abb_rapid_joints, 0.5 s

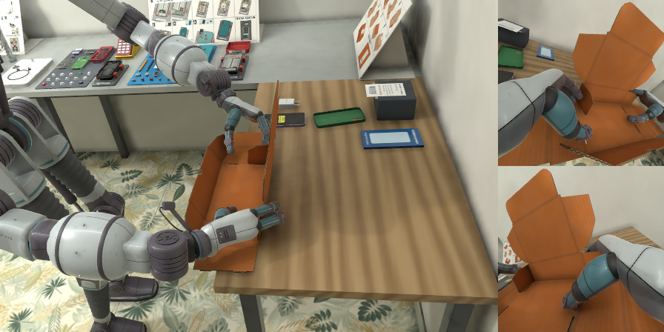R joints 8 15 7 87 89 -44 -24, 628 -225 773, 26 82 -51, 95 -13 28, 91, tips 36 0 150, 30 112 155, 6 111 154. L joints 31 40 -52 97 59 -18 46, 597 14 796, -5 -82 -57, -100 5 0, 72, tips 21 -12 153, 30 -104 154, 6 -104 154. Torso joints 551. Base. Camera 749 -984 1531, -12 77 -62, 99 6 -11
T_ROB_R: MoveAbsJ [8.2,14.8,6.8,86.7,89.1,-44.3,-24.5], vmax, fine, tool0;
T_ROB_R: g_MoveTo 90.8;
T_ROB_R: Set_thumb [35.6,0.3,150.3];
T_ROB_R: Set_index [30.0,111.6,154.5];
T_ROB_R: Set_middle [5.8,111.4,154.3];
T_ROB_L: MoveAbsJ [30.7,39.8,-52.4,97.3,59.1,-18.2,46.4], vmax, fine, tool0;
T_ROB_L: g_MoveTo 71.7;
T_ROB_L: Set_thumb [21.4,-11.8,153.2];
T_ROB_L: Set_index [29.5,-103.5,154.2];
T_ROB_L: Set_middle [6.1,-104.3,154.1];
Set_torso [551.5];
Set_base [0.0,0.0,0.0];

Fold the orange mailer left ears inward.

T_ROB_R: MoveAbsJ [8.4,12.9,7.4,85.1,91.0,-43.7,-30.6], vmax, fine, tool0;
T_ROB_R: g_MoveTo 95.1;
T_ROB_R: Set_thumb [17.1,-3.5,148.7];
T_ROB_R: Set_index [29.6,110.8,154.7];
T_ROB_R: Set_middle [5.8,111.7,154.3];
T_ROB_L: MoveAbsJ [31.2,36.4,-52.6,97.2,56.5,-20.4,46.7], vmax, fine, tool0;
T_ROB_L: g_MoveTo 71.4;
T_ROB_L: Set_thumb [21.4,-11.9,153.2];
T_ROB_L: Set_index [30.3,-104.1,155.2];
T_ROB_L: Set_middle [6.2,-104.5,154.1];
Set_torso [549.4];
Set_base [0.1,0.2,0.0];
